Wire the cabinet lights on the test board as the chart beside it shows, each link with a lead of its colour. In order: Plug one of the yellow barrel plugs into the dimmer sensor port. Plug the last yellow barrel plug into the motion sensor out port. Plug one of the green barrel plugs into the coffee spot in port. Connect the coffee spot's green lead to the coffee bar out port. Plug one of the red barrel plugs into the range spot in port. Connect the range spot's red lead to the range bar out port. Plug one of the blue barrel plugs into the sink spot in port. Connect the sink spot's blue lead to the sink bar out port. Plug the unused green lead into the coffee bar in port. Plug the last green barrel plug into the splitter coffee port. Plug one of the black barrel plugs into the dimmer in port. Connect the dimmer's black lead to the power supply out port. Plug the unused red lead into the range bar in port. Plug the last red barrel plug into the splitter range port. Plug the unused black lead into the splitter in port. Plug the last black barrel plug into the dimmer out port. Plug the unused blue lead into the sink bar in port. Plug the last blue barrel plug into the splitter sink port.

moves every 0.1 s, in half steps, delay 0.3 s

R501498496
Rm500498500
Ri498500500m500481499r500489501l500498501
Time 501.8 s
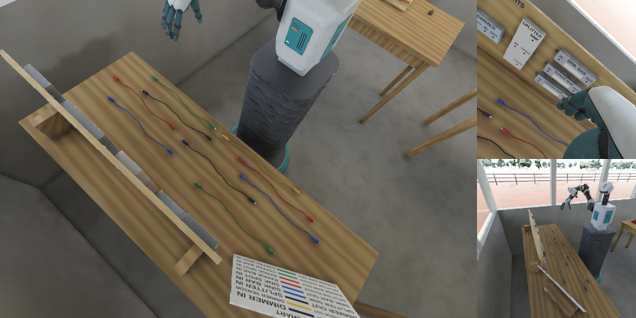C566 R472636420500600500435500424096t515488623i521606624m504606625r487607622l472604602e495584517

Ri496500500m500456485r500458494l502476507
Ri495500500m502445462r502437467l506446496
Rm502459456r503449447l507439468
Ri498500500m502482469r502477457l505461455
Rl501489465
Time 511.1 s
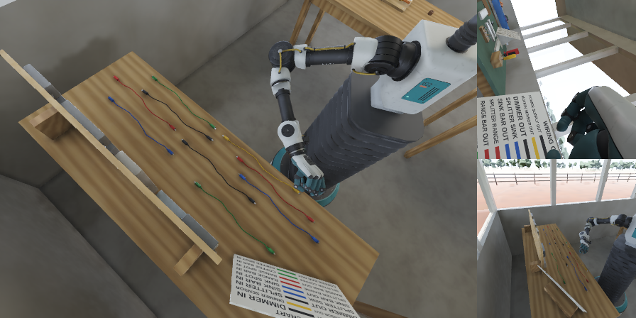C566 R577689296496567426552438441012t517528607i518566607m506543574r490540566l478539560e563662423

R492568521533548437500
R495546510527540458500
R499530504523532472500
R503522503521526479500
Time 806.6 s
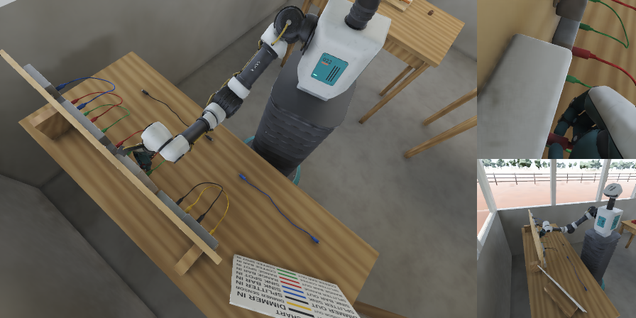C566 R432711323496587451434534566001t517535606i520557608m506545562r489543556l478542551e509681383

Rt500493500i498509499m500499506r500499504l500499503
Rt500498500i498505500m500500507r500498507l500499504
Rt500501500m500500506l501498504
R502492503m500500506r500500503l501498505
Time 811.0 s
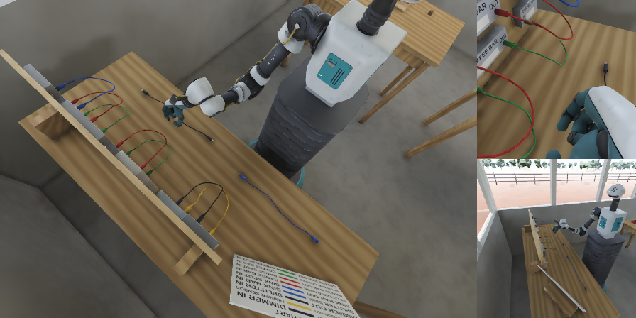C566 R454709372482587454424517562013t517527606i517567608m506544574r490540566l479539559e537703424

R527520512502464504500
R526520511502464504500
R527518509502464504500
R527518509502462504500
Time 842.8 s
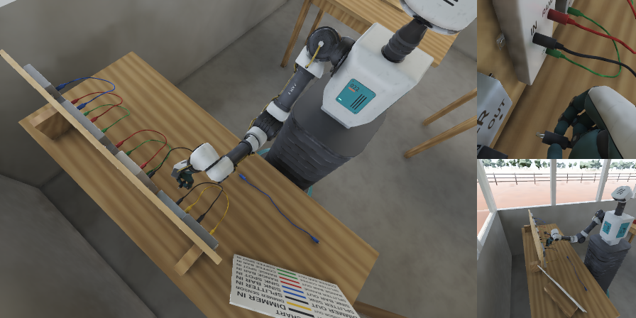C566 R469720309499587450429535561002t517534606i519558608m507545563r490542556l478541551e550691365

R480496472501508499500
R478494474503508500500
R482494478501506501500
R490496482500504500500
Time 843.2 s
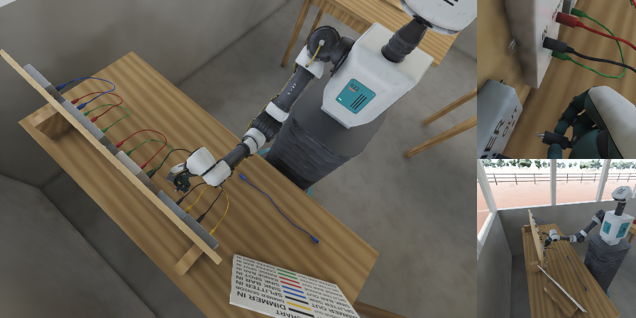C566 R465720305498587450432535564002t517534606i519558608m507545563r490542556l478541551e547686360

R493494487500504500500
R496494490
R497496494500502500500
R497496494t502506497i501494497r499501499
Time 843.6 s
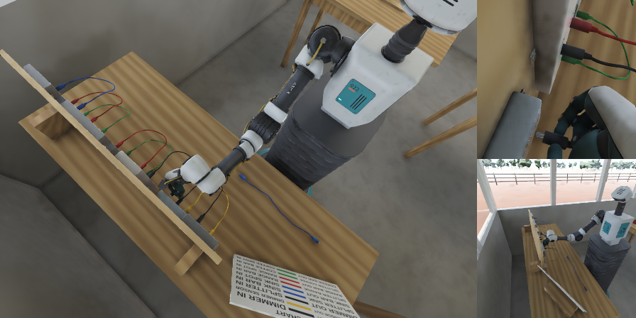C566 R461719301496587451435535567002t517534606i519558608m507545563r490542556l478541551e544680356

Rt502507497i501493497
Rt502508497i501492496
Rt502509496i502491495
Rt502510496i502490495
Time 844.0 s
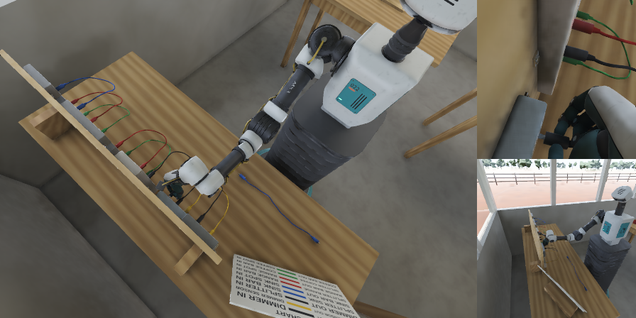C566 R461720300496587451435535568002t517534606i518558608m507545563r490543556l478541551e543679355

Rt503511495i502489494
hold
R501494496t504517490i504483489r500500501
R498494493501504499500t505522486i505479485
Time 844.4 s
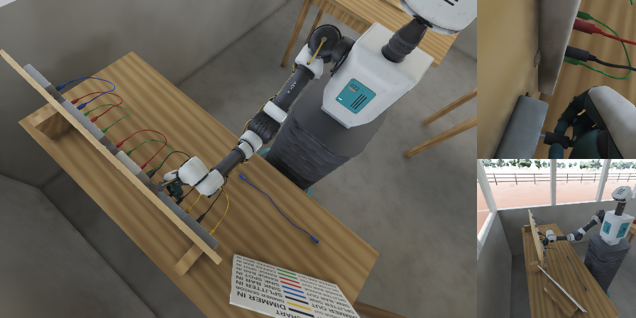C566 R461720300496587451435535568001t516535606i518558608m507545563r490543556l478541551e543679355

R497492489501508499500t505523486
R493492485503510500500i505479485
R492492482504510498500r500500499
R492492482503508497500
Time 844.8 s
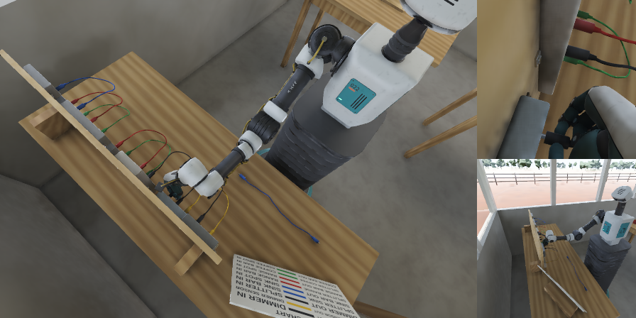C566 R460720299495588452438535570001t516535605i519557607m507545563r490543557l478541551e542677354

R494494483500506500500
hold
hold
R495494487
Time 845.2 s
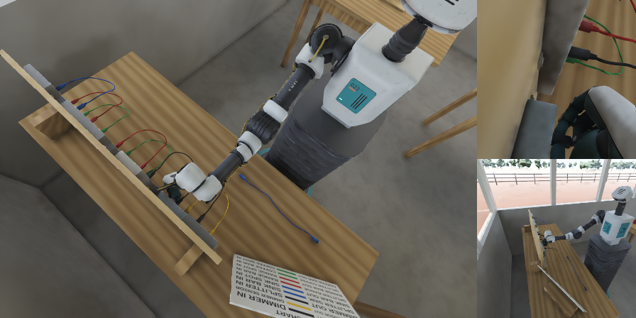C566 R459720298493589455443534575000t514536605i519557607m507545563r490543556l478541551e540671351

R497494492499492501500
R500494497497486503500
R501494501496484504500
R504494504494486503500t505522485
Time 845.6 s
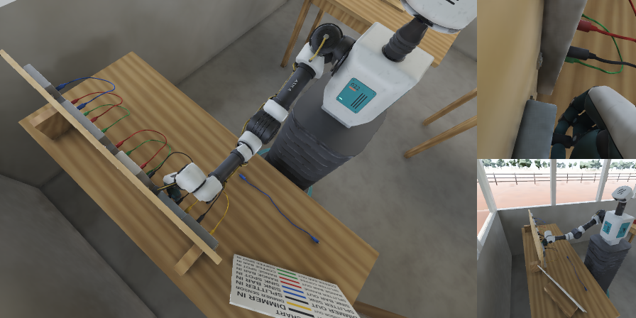C566 R459720298493589454442534574000t515536605i519557607m507545563r490543556l478541551e541672351

R506494506496490502500
R506494506499494501500
R506494506t503521487i504481488
Rt504523485i505479486
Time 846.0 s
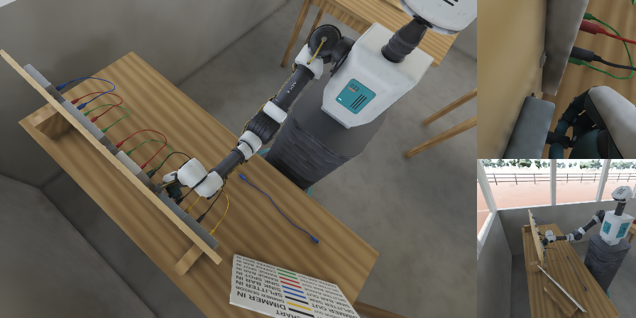C566 R460720299496587451435535567000t517536606i519557607m507545563r490543556l478541551e543678355

Rt503523484
Ri505479485
hold
R503494503
R501494501t502518489i504483490
